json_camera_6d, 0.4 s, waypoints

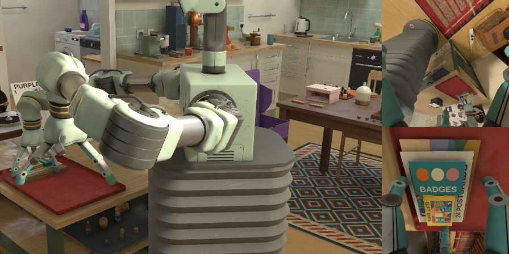R -567 145 1709, -3 95 30, 33 29 -90, 142, tips 0 -84 146, 73 42 146, -73 41 146. L -270 100 1050, -5 87 49, -81 25 -52, 142, tips 0 109 127, 95 -55 129, -95 -55 129. Base. Camera 1587, 3 -95 -30
{"right": {"position": [-0.567, 0.145, 1.709], "rotation": [0.943, -0.075, 0.323, 0.331, 0.293, -0.897], "gripper": 0.142, "thumb": [0.000, -0.084, 0.146], "index": [0.073, 0.042, 0.146], "middle": [-0.073, 0.041, 0.146]}, "left": {"position": [-0.270, 0.100, 1.050], "rotation": [0.578, 0.427, -0.696, -0.815, 0.251, -0.523], "gripper": 0.142, "thumb": [0.000, 0.109, 0.127], "index": [0.095, -0.055, 0.129], "middle": [-0.095, -0.055, 0.129]}, "base": [0.000, 0.000, 0.000]}

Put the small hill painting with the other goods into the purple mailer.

{"right": {"position": [-0.566, 0.151, 1.710], "rotation": [0.943, -0.075, 0.324, 0.331, 0.292, -0.897], "gripper": 0.142, "thumb": [0.000, -0.084, 0.146], "index": [0.073, 0.042, 0.146], "middle": [-0.073, 0.041, 0.146]}, "left": {"position": [-0.270, 0.100, 1.050], "rotation": [0.578, 0.428, -0.695, -0.815, 0.251, -0.522], "gripper": 0.142, "thumb": [0.000, 0.109, 0.127], "index": [0.095, -0.055, 0.129], "middle": [-0.095, -0.055, 0.128]}, "base": [0.000, 0.000, 0.000]}
